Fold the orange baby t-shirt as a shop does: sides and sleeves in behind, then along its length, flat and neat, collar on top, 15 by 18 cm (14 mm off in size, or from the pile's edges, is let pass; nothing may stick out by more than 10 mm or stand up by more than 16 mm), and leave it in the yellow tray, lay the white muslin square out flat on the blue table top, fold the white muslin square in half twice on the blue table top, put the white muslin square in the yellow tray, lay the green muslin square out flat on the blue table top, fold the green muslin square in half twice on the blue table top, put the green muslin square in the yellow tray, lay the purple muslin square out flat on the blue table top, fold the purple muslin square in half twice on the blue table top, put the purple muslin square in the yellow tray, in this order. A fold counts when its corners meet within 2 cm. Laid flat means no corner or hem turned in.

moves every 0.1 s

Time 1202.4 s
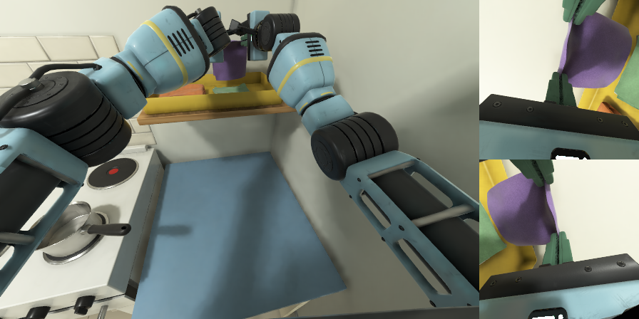C540 R504509421463512592498401512003e547540307 L481509417494512599502599488003e446524299 E497540

hold
hold
hold
hold
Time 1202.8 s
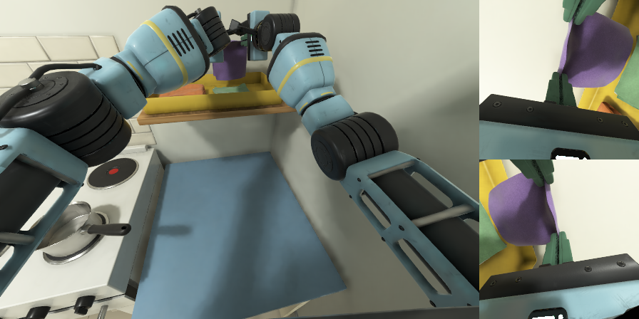C540 R504509421463512592498401512003e547540307 L481509417494512599502599488003e446524299 E497540

hold
hold
hold
hold
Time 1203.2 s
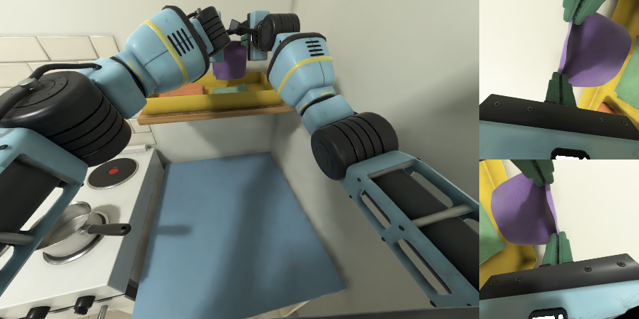C540 R504509421463512592498401512003e547540307 L481509417494512599502599488003e446524299 E497540

hold
hold
hold
hold
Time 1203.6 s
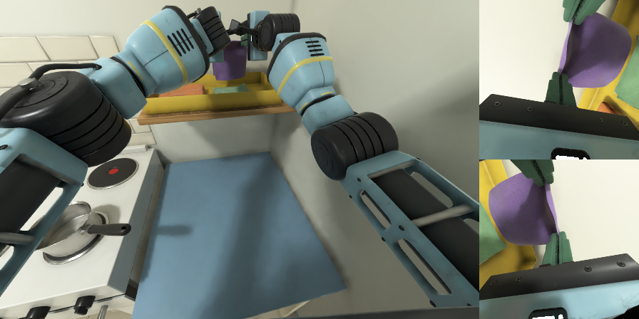C540 R504509421463512592498401512003e547540307 L481509417494512599502599488003e446524299 E497540

hold
hold
R500502501501500500500 L500502501
R500504502 L499504502501500500500
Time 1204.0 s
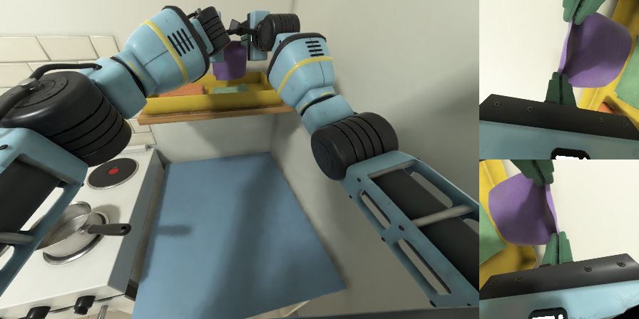C540 R504509421463512592498401512003e547540307 L481509417494512599502599488003e446524299 E497540

R500506503501500500500 L499506503
R499506503 L499506503501500500500
R499508502 L500507502501500500500
R499508502 L500508502
